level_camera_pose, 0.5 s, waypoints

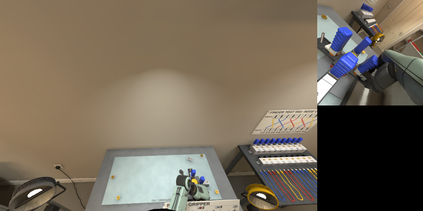R 267 961 246, 2 99 -16, 100 -1 4, 10, tips 20 35 148, 22 74 150, 8 54 76, -13 52 68. Base. Camera 1070, 0 60 80, 100 0 0
R567740312502599484600499504010t500500500i500500500m500500500r500500500 B500500500

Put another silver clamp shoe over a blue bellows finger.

R567740312502599484600499505012t500499500i500501500
